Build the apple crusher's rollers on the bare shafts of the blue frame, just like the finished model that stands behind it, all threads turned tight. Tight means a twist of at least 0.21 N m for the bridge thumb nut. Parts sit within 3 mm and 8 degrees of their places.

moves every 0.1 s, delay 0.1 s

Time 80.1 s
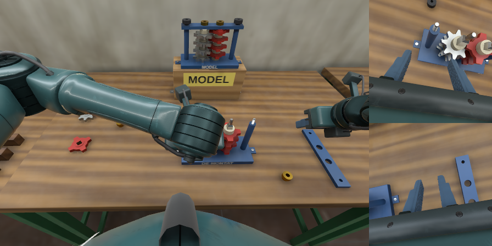C546 R587592337499582558600501500028e633534248 L502589321501583556600499500070e433539311

L439509519498499500500e435497477
L440510522498499500500
L441510524498498500500
L442511525
L443510527499499500500e459498465
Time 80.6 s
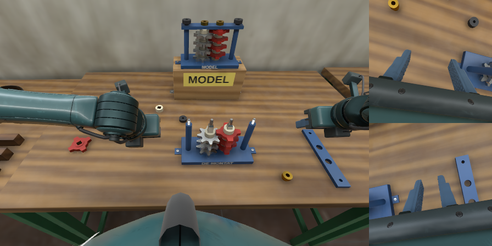C546 R587592337499582558600501500028e633534248 L469594333499584554600499503070e398539298

L444510528499498500500
L445510529499498500500
L445511531499499500500
L446511532499499500500
L447511533499499500500e490498486
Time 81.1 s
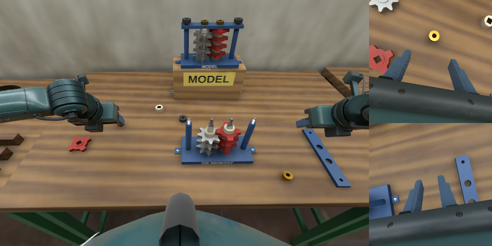C546 R587591337499582558600500500028e633534248 L440599350498586552600499506070e380539281

L449511534499499500500
L451511534
L456511530
L464510526
L476508520500499500500
